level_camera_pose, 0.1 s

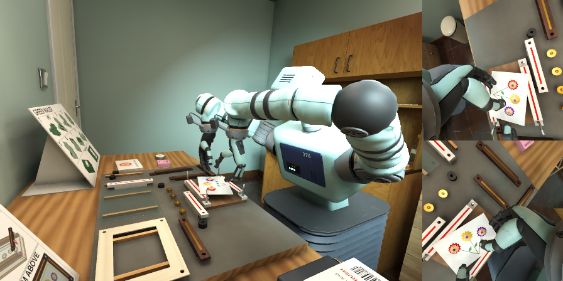R 0 216 676, 25 76 -60, -24 65 72, 38, tips 13 14 104, 18 65 105, 3 65 105. L 45 209 597, -51 77 38, -66 -64 40, 37, tips 13 -14 104, 18 -64 105, 4 -65 105. Base. Camera 1131, 1 19 98, 100 -5 0
R500554419525576440476565572038t500500500i500500500m500500500 L511552399449577538434436540037t500500500i500500500m500500500 B500500500

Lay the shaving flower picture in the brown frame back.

R501554421515576437487564575039i500499500 L509552397461576551449436557038t500501500
